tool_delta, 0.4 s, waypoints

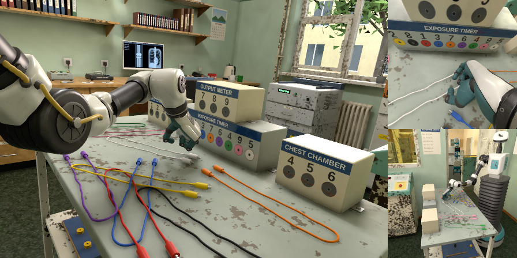R -30 271 754, -36 88 32, 92 28 28, 12, tips 17 27 106, 18 64 107, 6 43 74, -10 40 66, -21 39 59. Base. Camera 1109, 2 27 96, 100 -8 0

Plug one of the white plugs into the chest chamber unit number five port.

R509497511500500500499t500501500i499500501m501500500r500500500l500499500 B500500500
